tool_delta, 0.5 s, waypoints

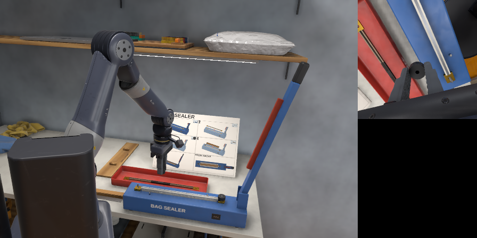R -44 537 960, 1 100 -1, -35 0 -94, 26. Base. Camera 685, 1 32 95, 100 -5 0

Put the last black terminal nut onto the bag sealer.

R425562492500499444474 B500500500
